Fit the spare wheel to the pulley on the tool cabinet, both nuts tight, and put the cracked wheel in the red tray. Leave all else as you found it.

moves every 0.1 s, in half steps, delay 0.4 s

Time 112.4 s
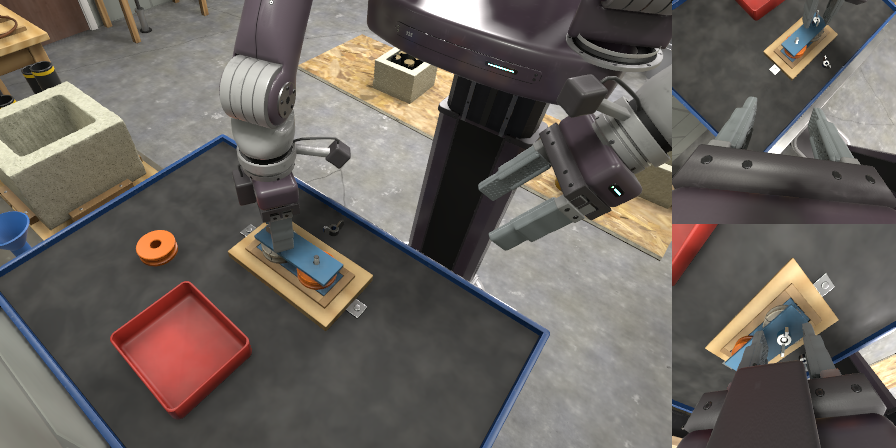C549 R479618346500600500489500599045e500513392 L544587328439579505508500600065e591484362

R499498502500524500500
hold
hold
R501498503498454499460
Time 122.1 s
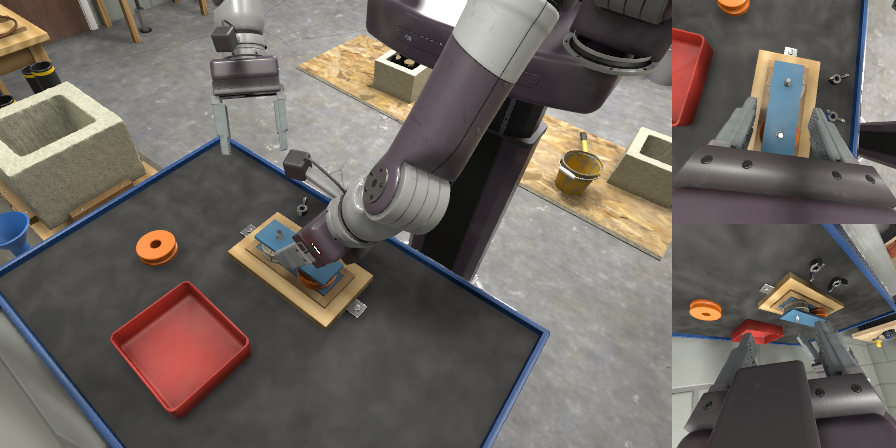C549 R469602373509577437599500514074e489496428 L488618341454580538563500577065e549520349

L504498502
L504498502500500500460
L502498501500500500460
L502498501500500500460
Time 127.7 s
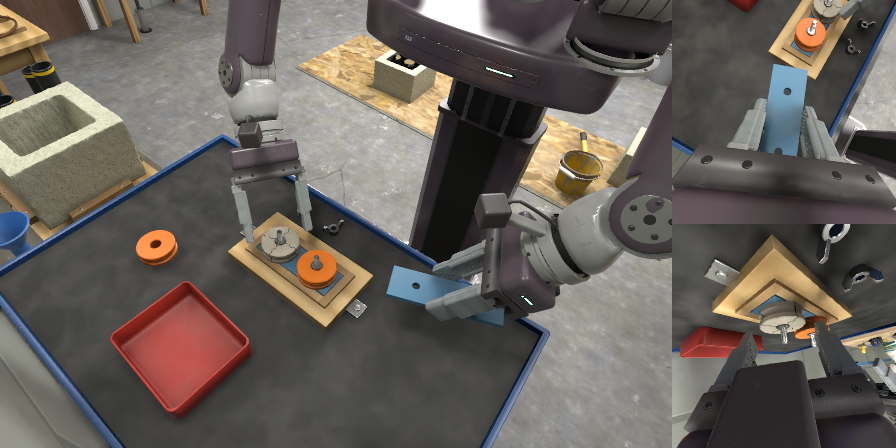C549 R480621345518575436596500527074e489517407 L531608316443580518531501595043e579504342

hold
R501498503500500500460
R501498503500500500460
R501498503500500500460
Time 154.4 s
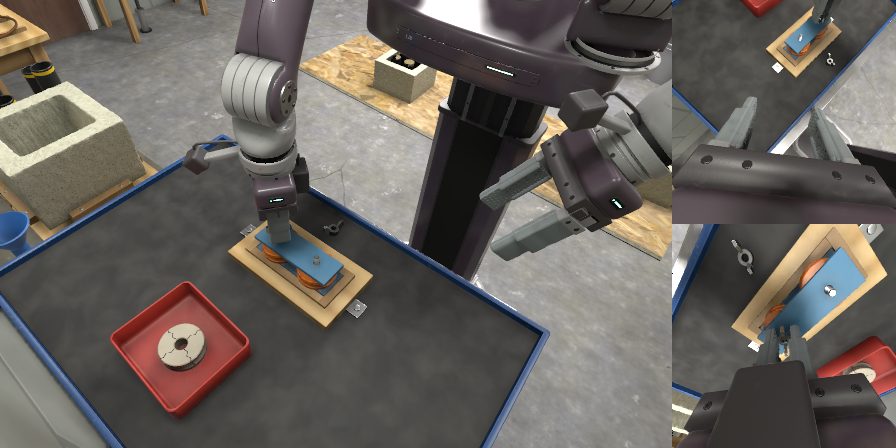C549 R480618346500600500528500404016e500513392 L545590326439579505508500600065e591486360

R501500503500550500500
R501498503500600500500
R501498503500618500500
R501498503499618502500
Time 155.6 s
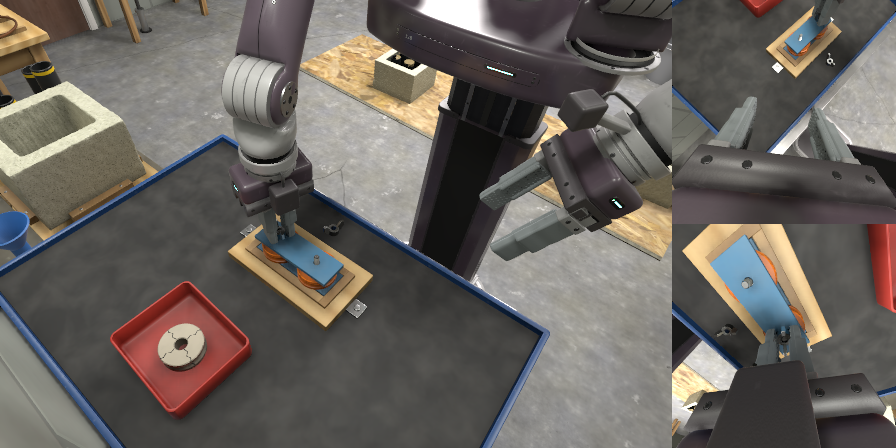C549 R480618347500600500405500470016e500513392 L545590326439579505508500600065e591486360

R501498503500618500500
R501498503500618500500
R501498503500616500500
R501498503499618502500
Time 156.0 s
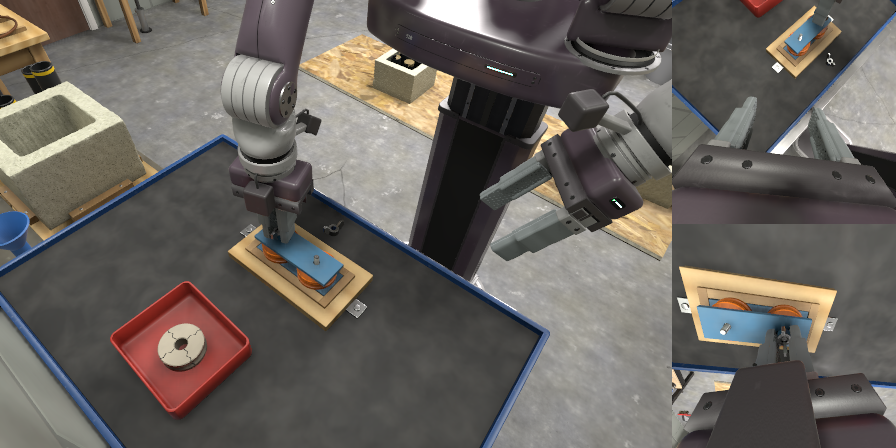C549 R480618347500600500417500556016e500513392 L545590326439579505508500600065e591486360

R501498503501618503500
R501498503500602500529
R501498503500520500500
R500498504500432500500
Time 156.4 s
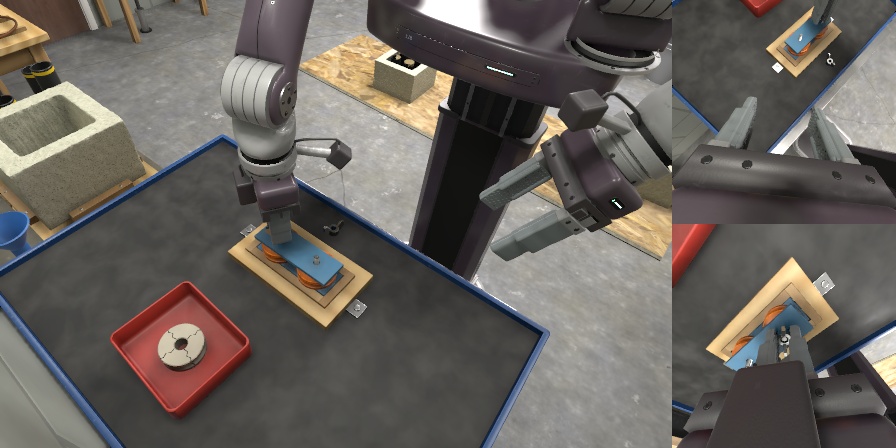C549 R480619346500600500491500600016e500513392 L545590326439579505508500600065e591486360

R501498503500392500500
R499498502501384498500
R499500502501384498500
R499500502498386499500
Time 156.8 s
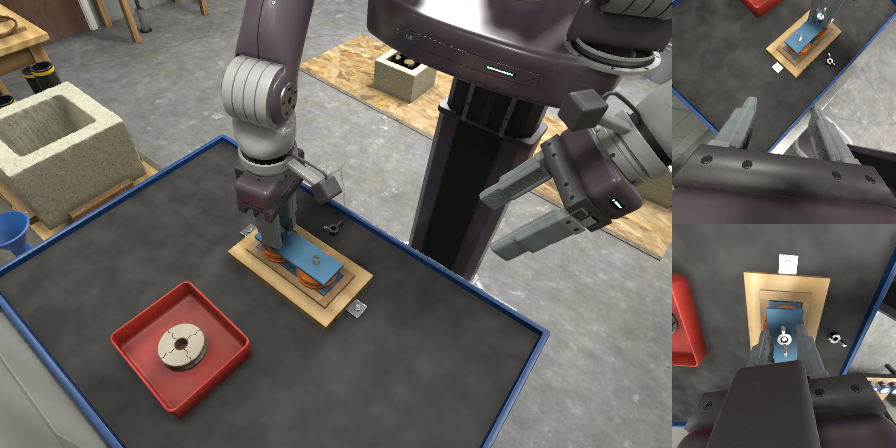C549 R480618346500600500530500595045e500513392 L545590326439579505508500600065e591486360

R501498503498386499500
R500496504501386498500
R500498504501384498500
R501500503500384500500
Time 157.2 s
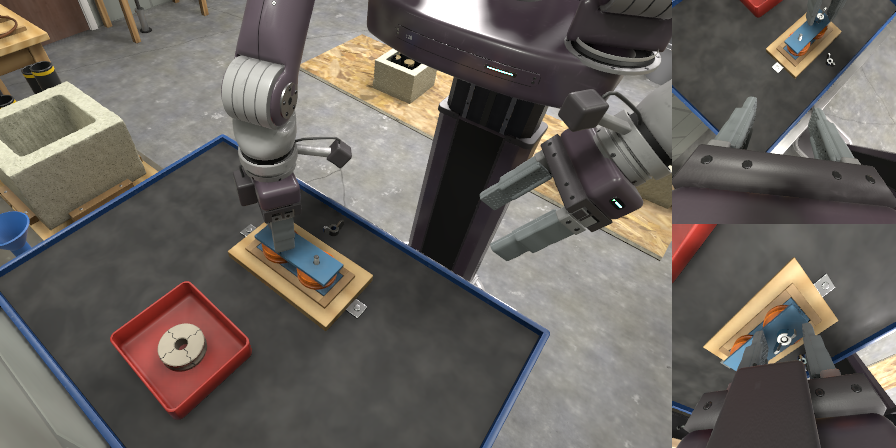C549 R479619346500600500446500584045e500513392 L545590326439579505508500600065e591486360

R501498503500386500500
R501498503500386500500
R499498502498386499500
R499498502499386497500
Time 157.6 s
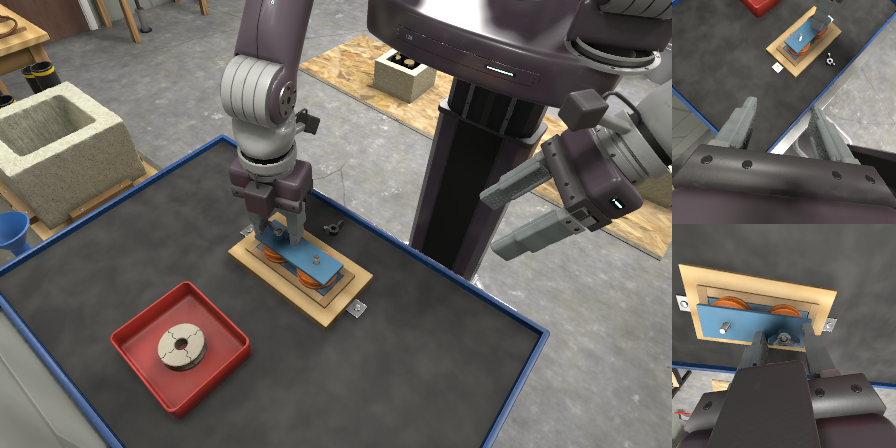C549 R479619347500600500401500513045e500513392 L545590326439579505508500600065e591486360

R501498503500386500500
R501498503500394500500
R501498503500434500500
R499498502500476500500
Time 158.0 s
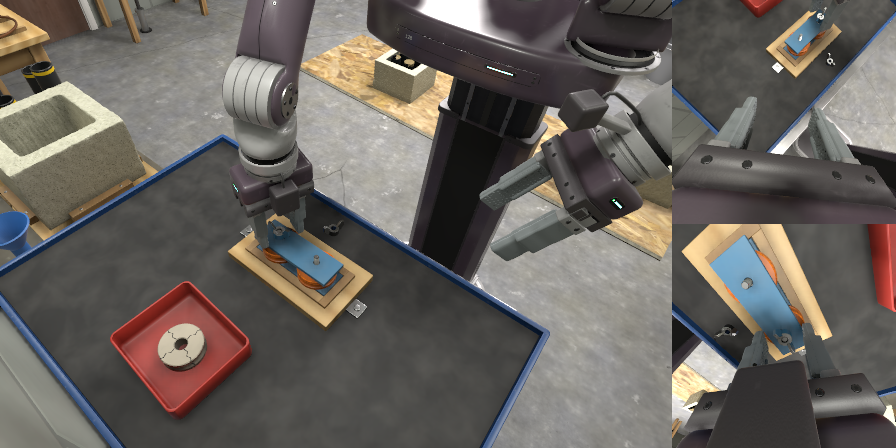C549 R479619347500600500427500432045e500513392 L545590326439579505508500600065e591486360

hold
hold
R501498503500550500460
R501498503499598502460
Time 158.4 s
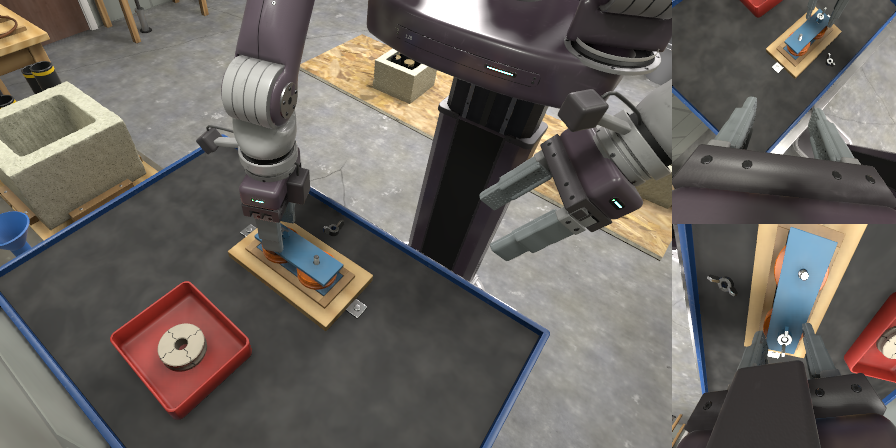C549 R480619347500600500479500402045e500513392 L545590326439579505508500600065e591486360

R501498503499614502469
R501498503500614500500
R501498503500616500500
R501498503499616502500
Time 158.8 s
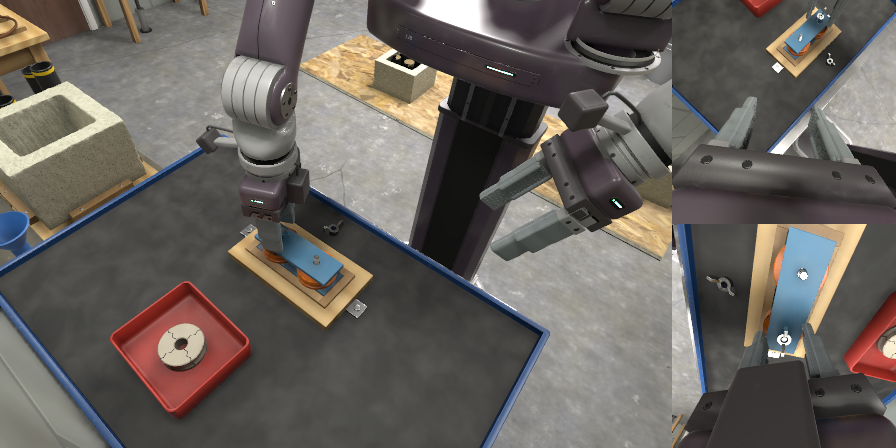C549 R480618346500600500456500410018e500513392 L545590326439579505508500600065e591486360

R501498503499614502500
R501498503500614500500
R501498503500614500500
R501498503499616502500
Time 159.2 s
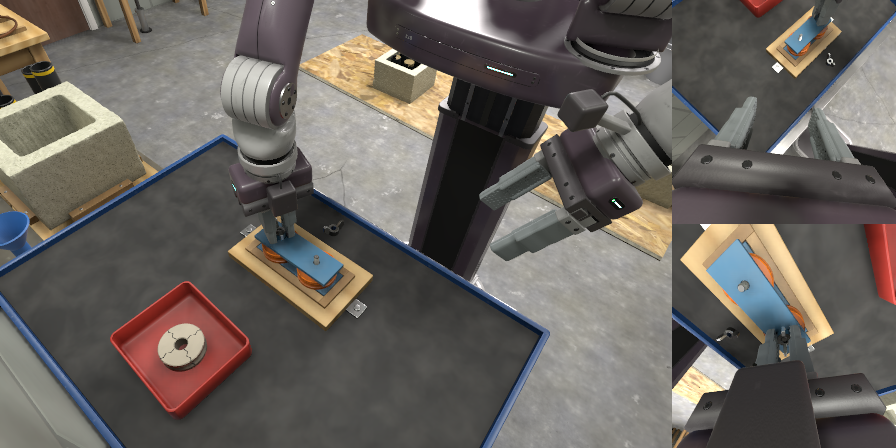C549 R480619346500600500403500476016e500513392 L545590326439579505508500600065e591486360

R501498503500614500500
R501498503500614500500
R501498503502616501500
R501498503502614501500
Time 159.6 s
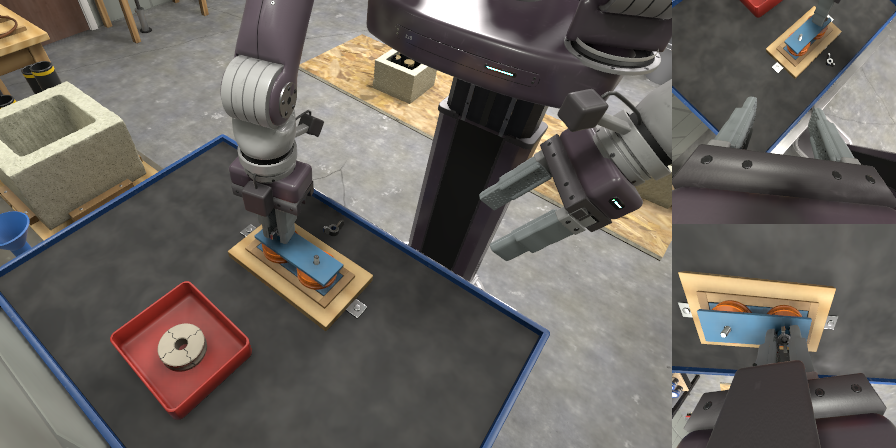C549 R480619346500600500419500559016e500513393 L545590326439579505508500600065e591486360

R501498503499614502500
R501498503499598502529
R501498503500518500500
R499500502500432500500
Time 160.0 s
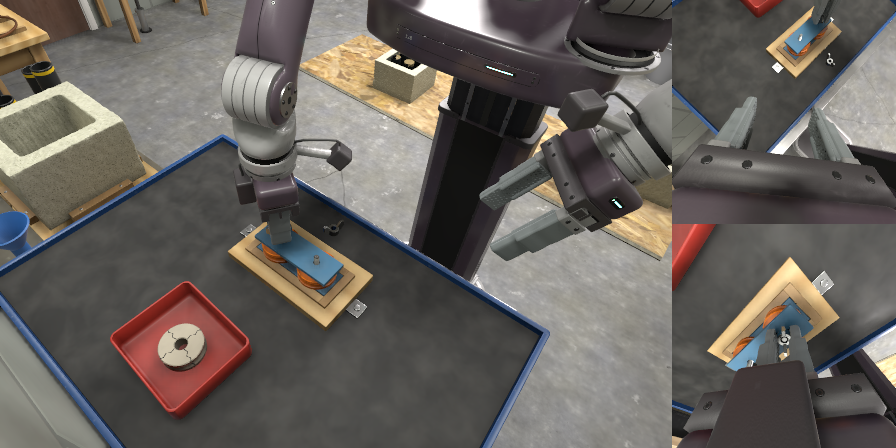C549 R480619347500600500494500600016e500513392 L545590326439579505508500600065e591486360

R499500502500392500500
R501498503501386498500
R501498503499386497500
R499498502498384499500
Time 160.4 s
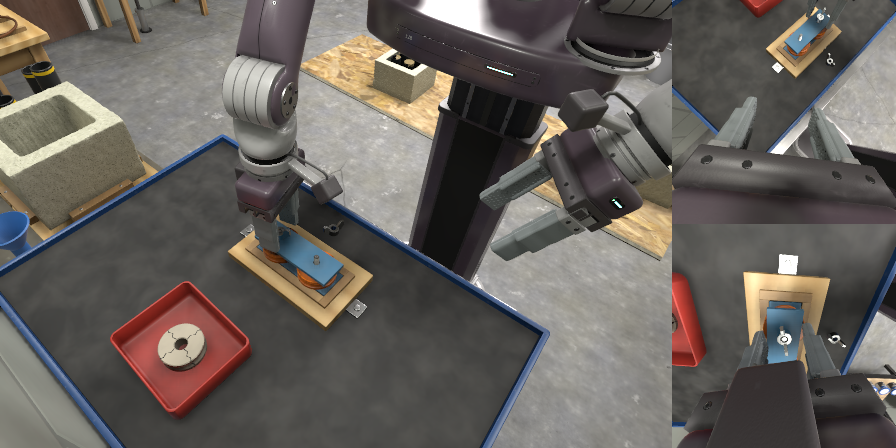C549 R480619347500600500530500596045e500513392 L545590326439579505508500600065e591486360

R498498504500386500500
R500498504500386500500
R501498503501384498500
R501498503501386498500
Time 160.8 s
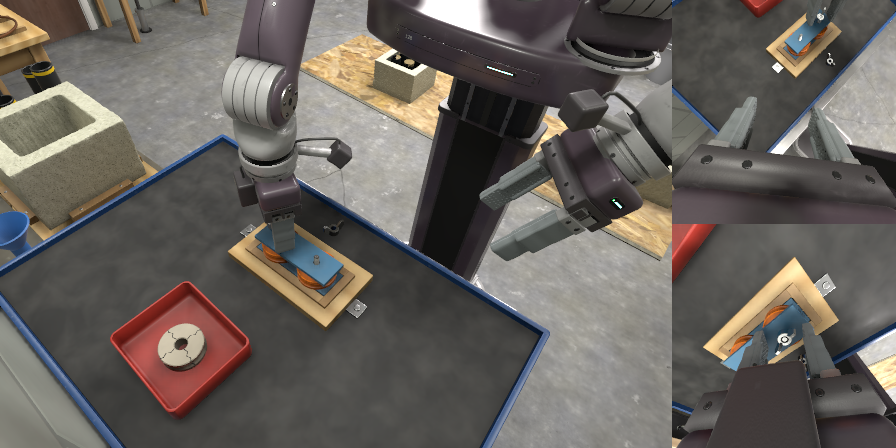C549 R480619346500600500447500584045e500513392 L545590326439579505508500600065e591486360

R501498503500386500500
R499498502498384499500
R501498503498386499500
R501498503500386500500
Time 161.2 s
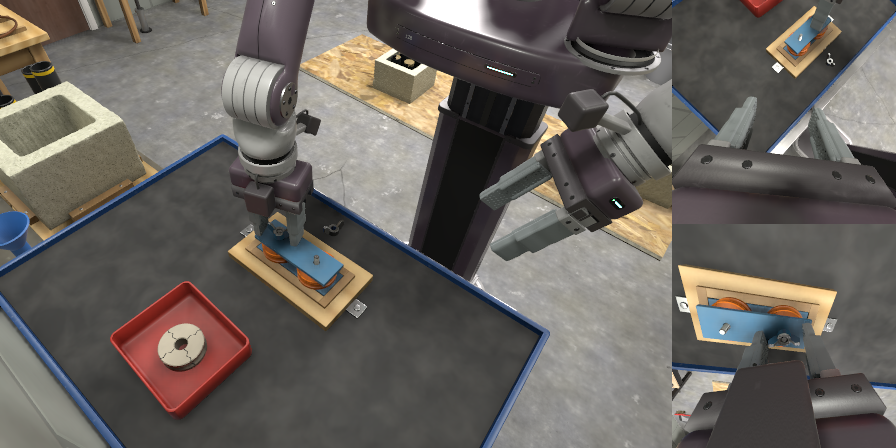C549 R480619347500600500401500513045e500514392 L545590326439579505508500600065e591486360

R501498503500386500500
R499498502500402500460
R499498502500482500460
R501500503500568500463
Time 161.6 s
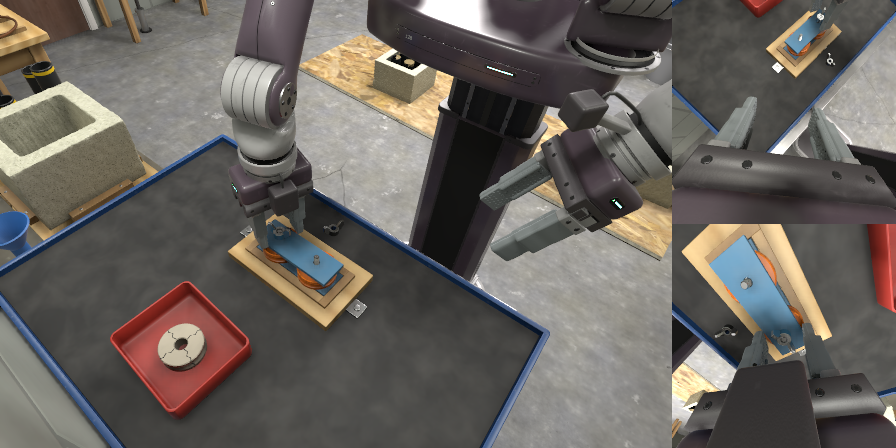C549 R480619347500600500426500433045e500513392 L545590326439579505508500600065e591486360

R501500503500608500500
R501500503500616500500
R501500503499616502500
R501500503499614502500
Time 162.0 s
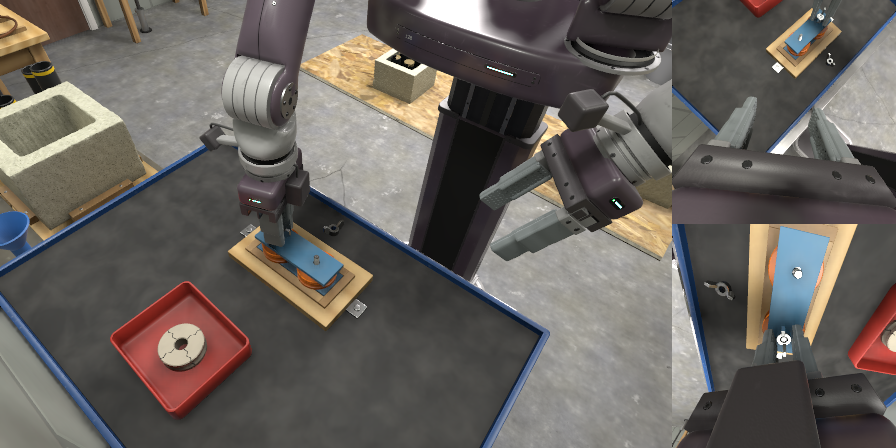C549 R479619346500600500456500410016e500513392 L545590326439579505508500600065e591486360

R501500503500614500500
R501500503500614500500
R501500503500614500500
R501500503500616500500
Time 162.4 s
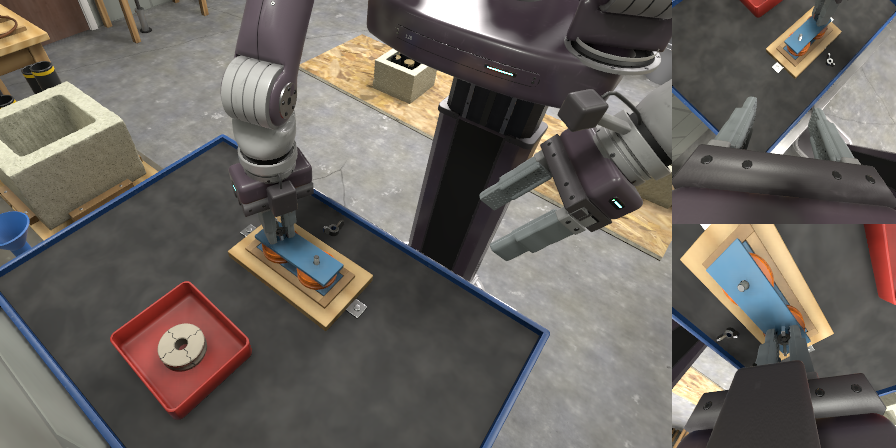C549 R480619346500600500403500476016e500513392 L545590326439579505508500600065e591486360

R501500503502616501500
R501500503502614501500
R501500503499614502500
R499500502499614502500
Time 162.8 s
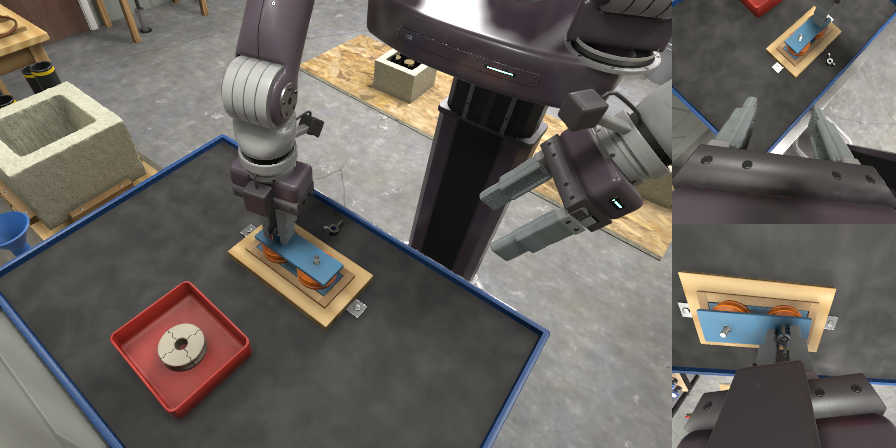C549 R480619346500600500419500559016e500513392 L545590326439579505508500600065e591486360

R498500504500614500500
R500500504500606500500
R500498504500566500500
R500498504500524500500
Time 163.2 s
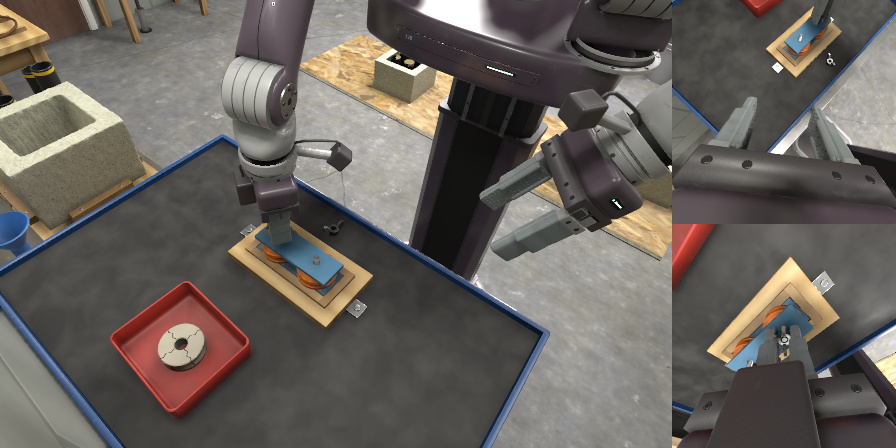C549 R480619346500600500493500600016e500514392 L545590326439579505508500600065e591486360

hold
hold
R500498504500450500529
R501498503500402500500
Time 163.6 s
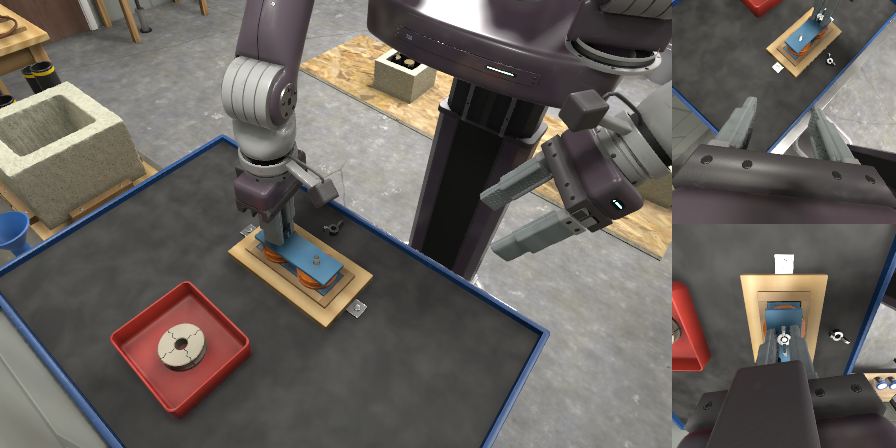C549 R480619346500600500552500585016e500513393 L545590326439579505508500600065e591486360

R499498502500386500500
R499498502500386500500
R499498502500386500500
R501498503501386498500
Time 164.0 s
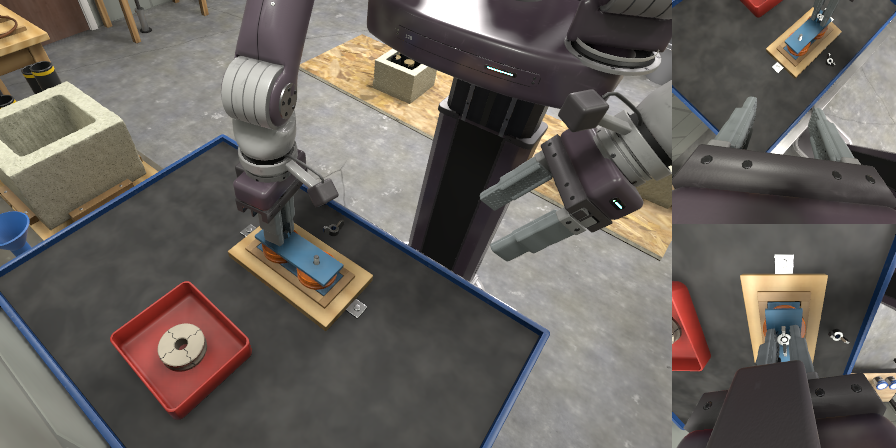C549 R480619347500600500530500595034e500513392 L545590326439579505508500600065e591486360

R501498503501386498500
R499498502498386499500
R499498502498386499500
R501498503500384500500
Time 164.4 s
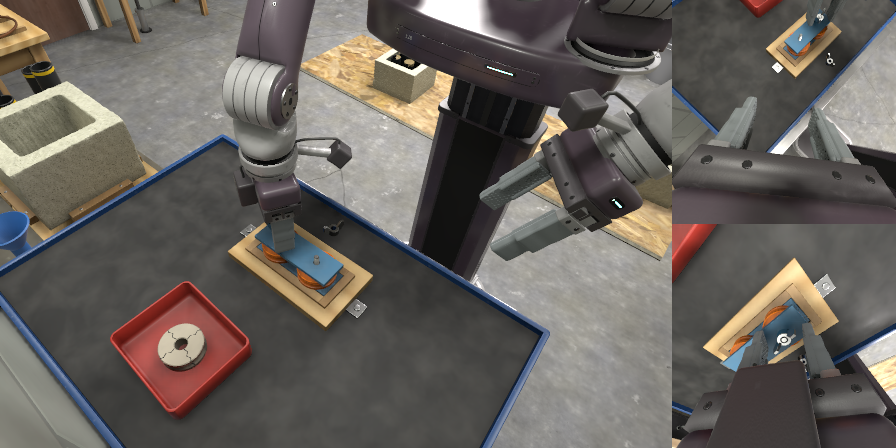C549 R480619347500600500446500584045e500514392 L545590326439579505508500600065e591486360

R501498503500384500500
R501498503500386500500
R500500504501388498500
R501500503501386498500
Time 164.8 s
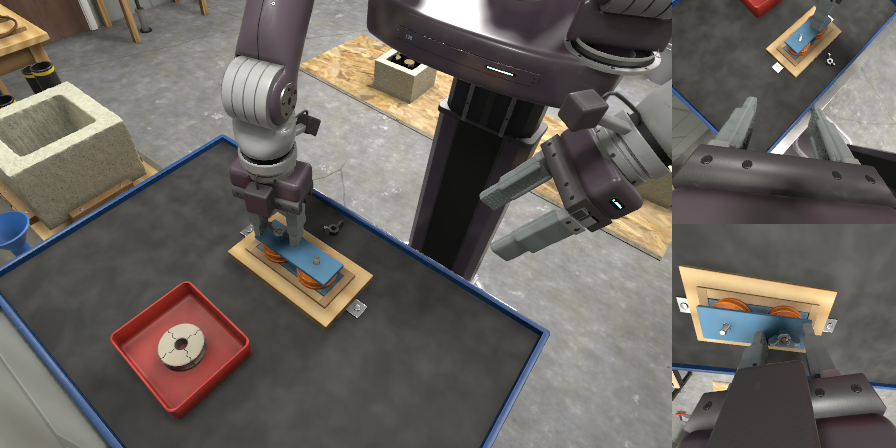C549 R479619347500600500401500513045e500513392 L545590326439579505508500600065e591486360

R499498502498384499500
R499498502498402499460
R501498503500482500460
R501498503499568502475
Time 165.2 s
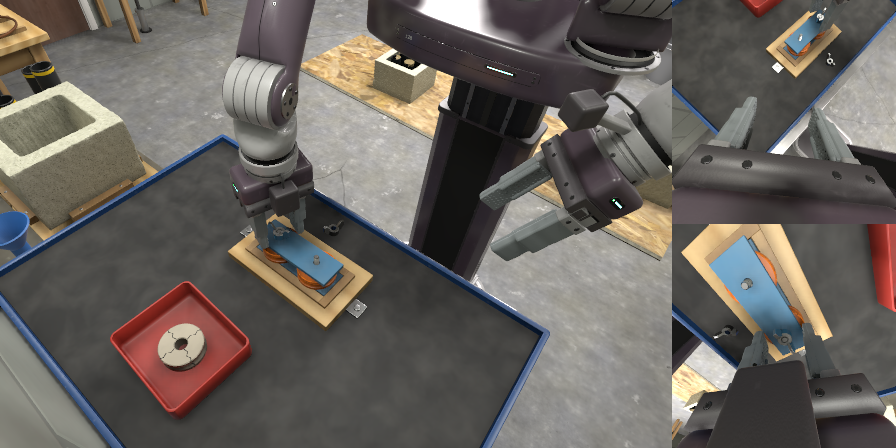C549 R480619347500600501426501433045e500514392 L545590326439579505508500600065e591486360

R501498503499608502500
R501498503500616500500
R501498503500616500500
R501498503500614500500
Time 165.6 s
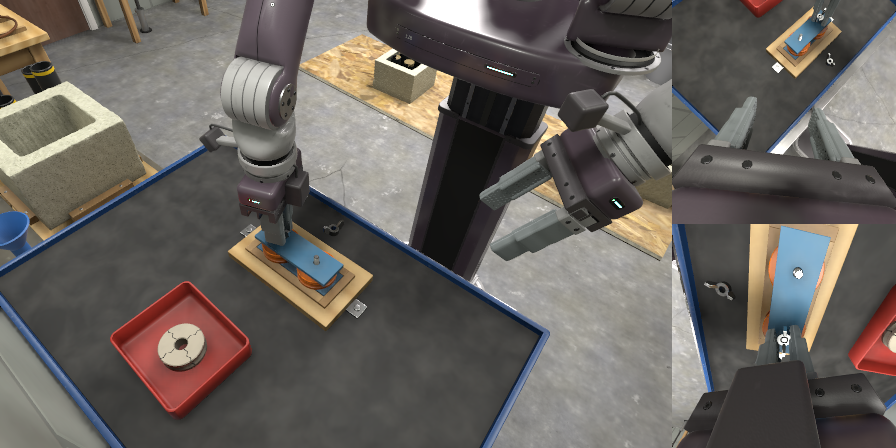C549 R479619347500600500456500410016e500514392 L545590326439579505508500600065e591486360

R501498503500614500500
R499498502500614500500
R499498502500614500500
R499498502500616500500
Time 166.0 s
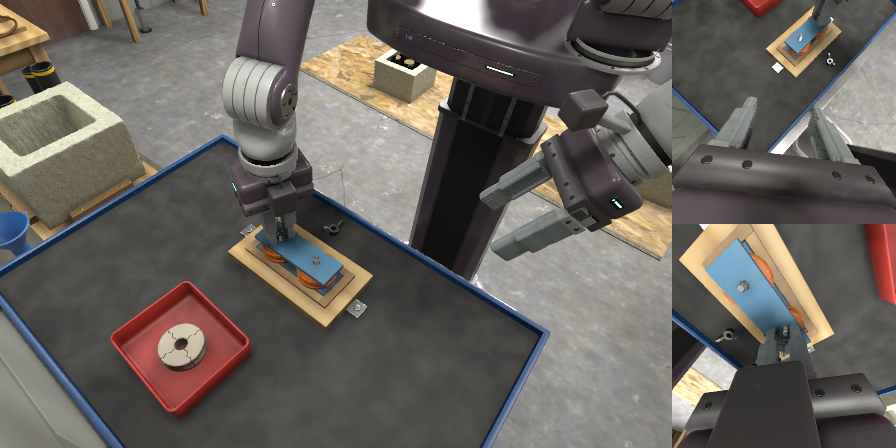C549 R480619347500600500403500476016e500514392 L545590326439579505508500600065e591486360

R499498502501614503500
R501498503501614503500
R501498503500616500500
R501498503500614500500
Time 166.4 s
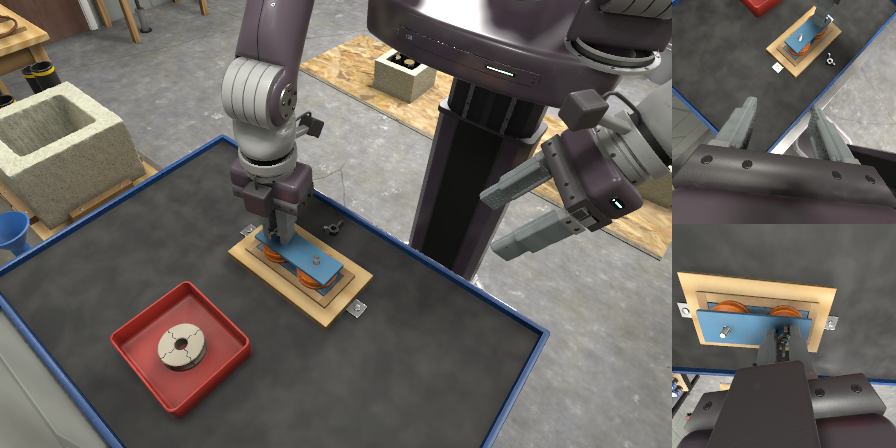C549 R480619347500600500419500559016e500514392 L545590326439579505508500600065e591486360

R501498503499616502500
R501498503499598502530
R501498503500518500500
R501498503500432500500
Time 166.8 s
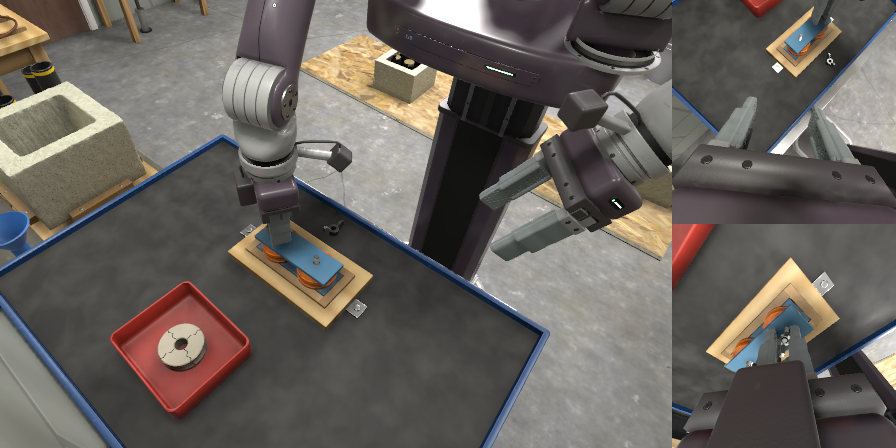C549 R479619347500600500493500600016e500514392 L545590326439579505508500600065e591486360

R499498502498392499500
R499498502499386497500
R500498504501386498500
R501498503500384500500
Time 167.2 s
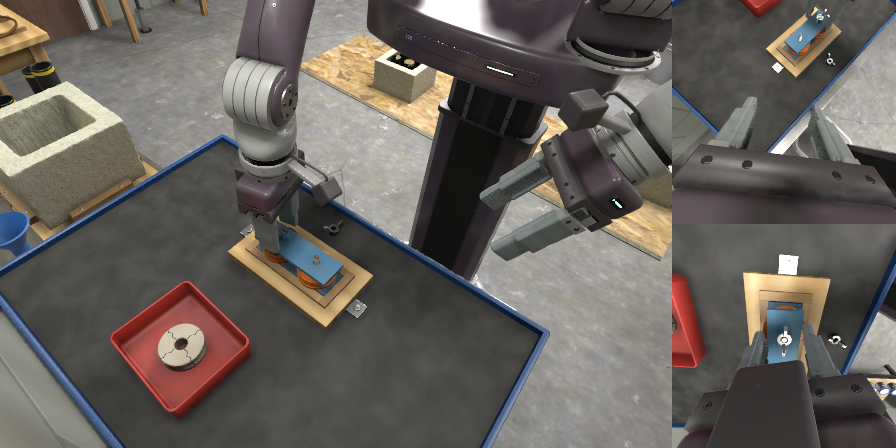C549 R480619347500600500530500596046e500514392 L545590326439579505508500600065e591486360

R501498503500386500500
R501498503500386500500
R501498503500384500500
R501500503501386498500
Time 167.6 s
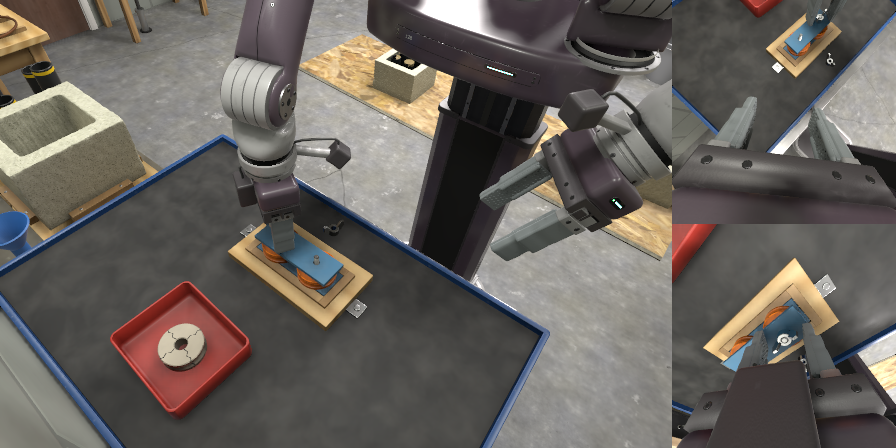C549 R479619347500600500446500584046e500514392 L545590326439579505508500600065e591486360

R498500504501386498500
R498498504498386499500
R501498503498388499500
R501498503500386500500
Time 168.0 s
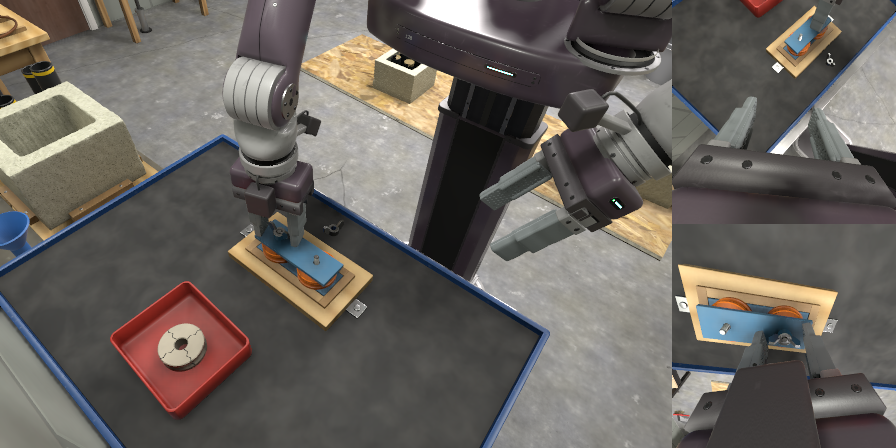C549 R480619346499600500401499513046e500514392 L545590326439579505508500600065e591486360

R501498503500384500500
R501498503500394500500
R499498502500434500500
hold
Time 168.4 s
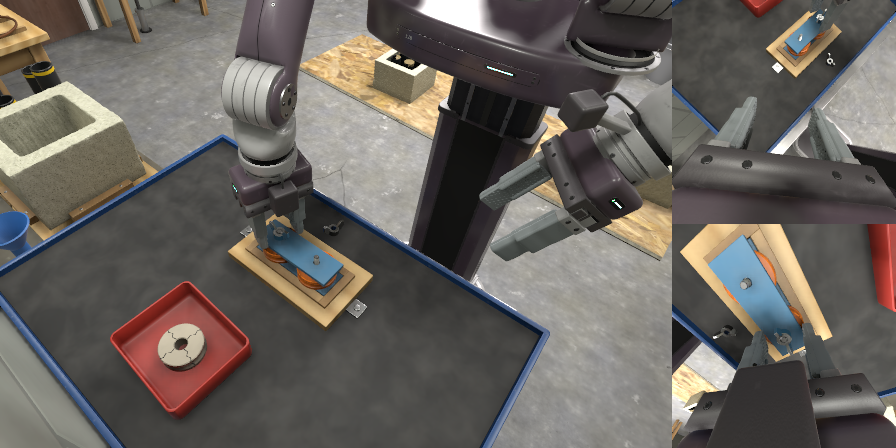C549 R480619347500600500426500433046e500514392 L545590326439579505508500600065e591486360

R501498503500496500500
R501498503
hold
hold
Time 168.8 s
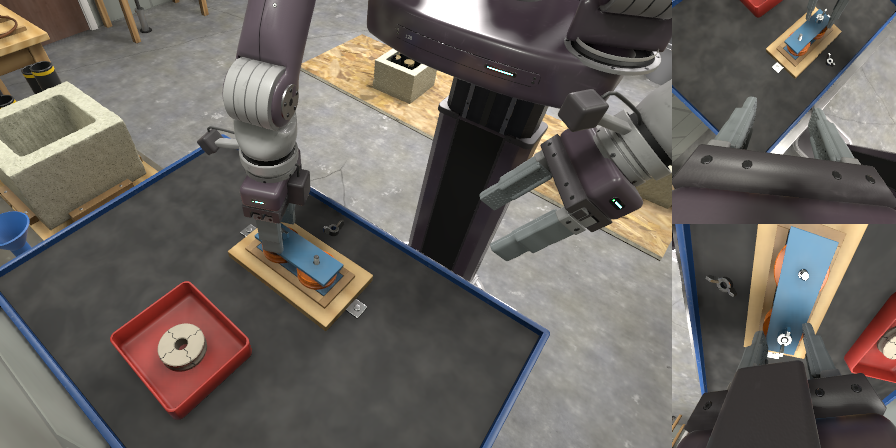C549 R479619346500600500479500402046e500514392 L545590326439579505508500600065e591486360

hold
R501498503500550500460
R501498503500598500460
R499498502500612500460
R499498502499614502483
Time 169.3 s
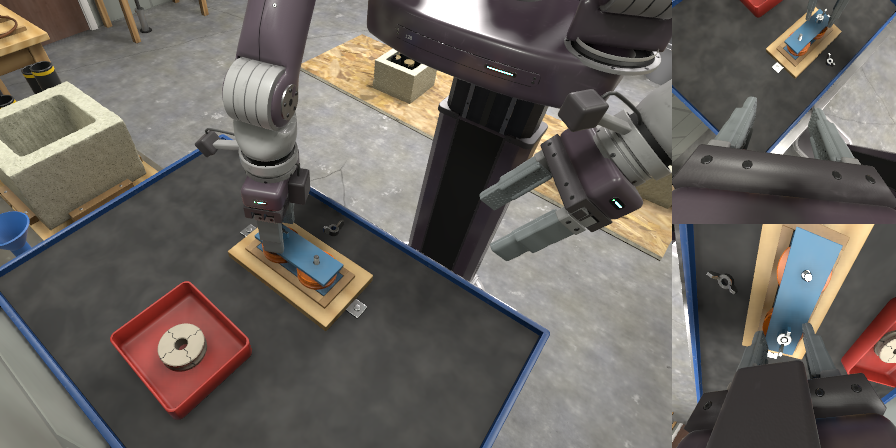C549 R480619346500600500480500402046e500514392 L545590326439579505508500600065e591486360

R499498502499616502500
R501498503500614500500
R501498503500614500500
R501498503499616502500
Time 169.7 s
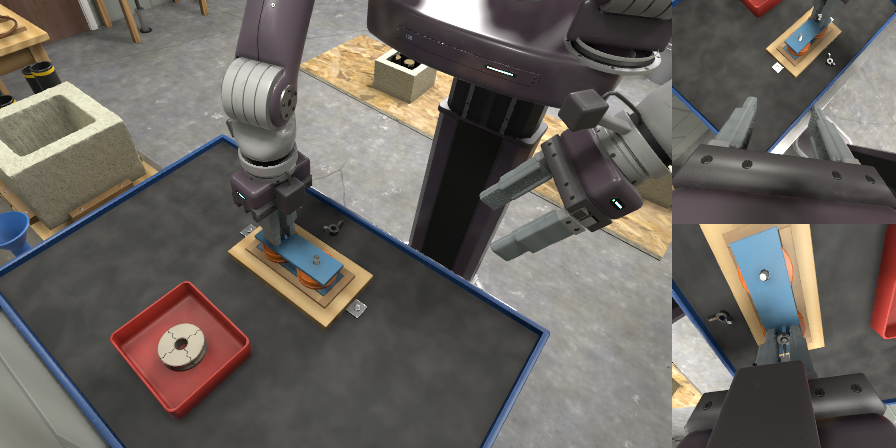C549 R480619346500600500416500446016e500514392 L545590326439579505508500600065e591486360

R501498503499614502500
R501498503500614500500
R501498503500614500500
R501498503500614500500
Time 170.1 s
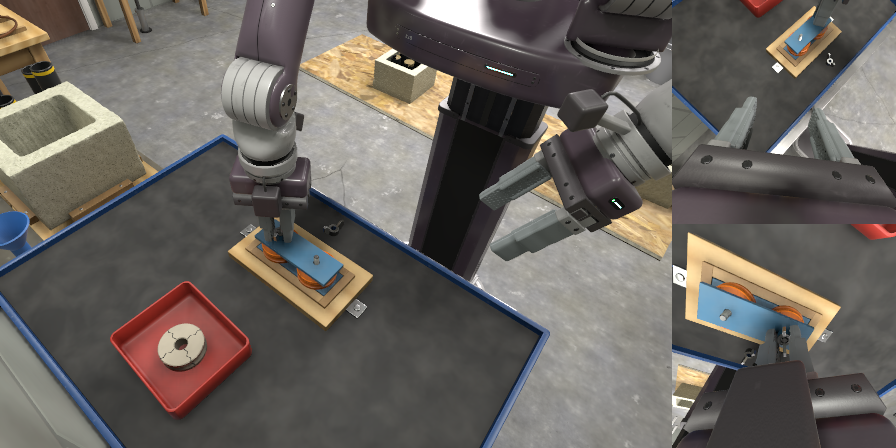C549 R480619346500600500405500530016e500514392 L545590326439579505508500600065e591486360

R501498503500614500500
R501498503502616501500
R501498503502616501500
R501498503499598502529
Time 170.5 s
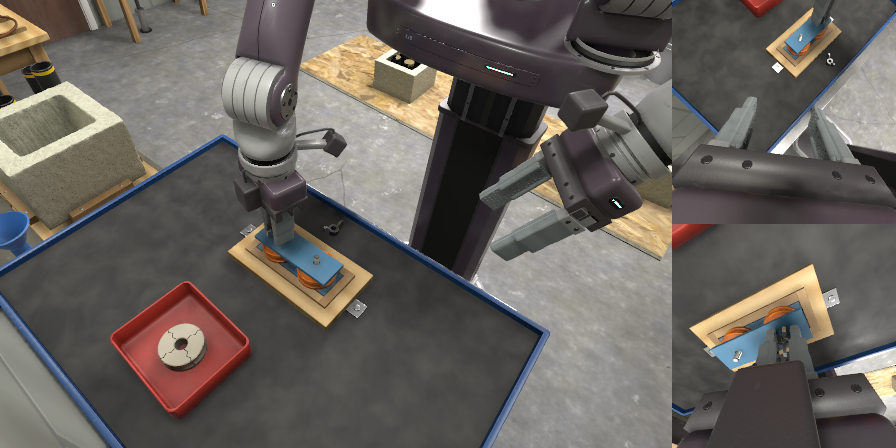C549 R479619347500600500461500592016e500514392 L545590326439579505508500600065e591486360

R501498503500518500500
R501498503500432500500
R499498502498394499500
R499498502501384498500
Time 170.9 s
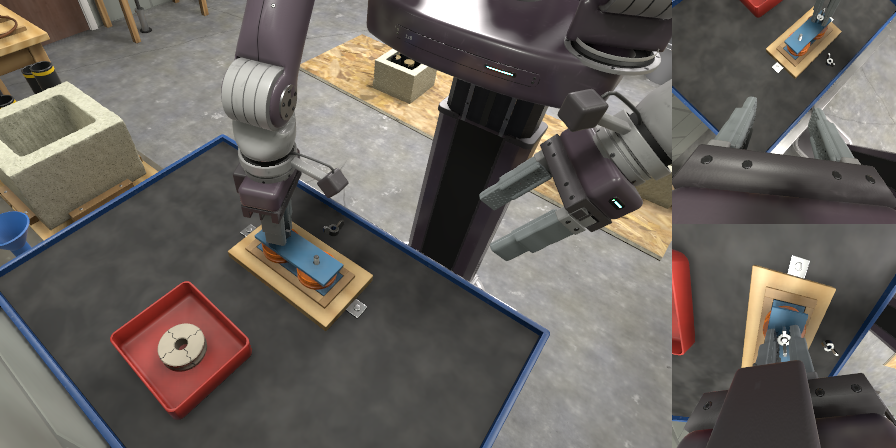C549 R479619347500600500541500591021e500514392 L545590326439579505508500600065e591486360

R500500504501384498500
R501500503498386499500
R501498503498386499500
R501498503500386500500
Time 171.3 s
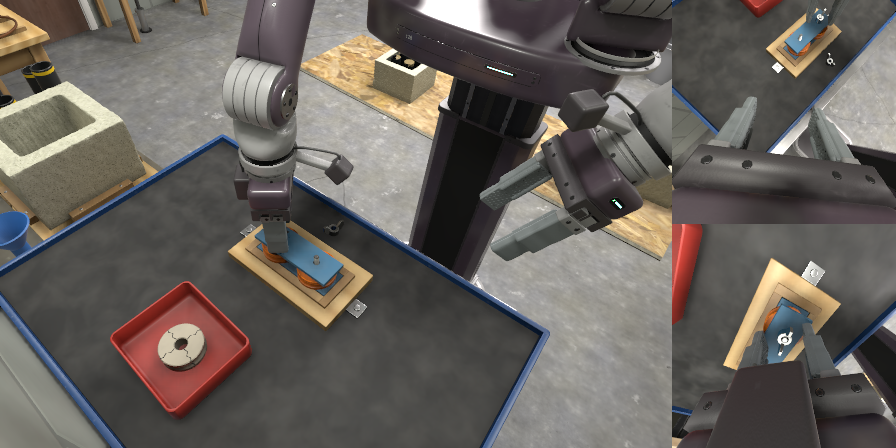C549 R479619346500600500476500597045e500514392 L545590326439579505508500600065e591486360

R501498503500386500500
R499498502500386500500
R499498502500386500500
R501498503501386498500
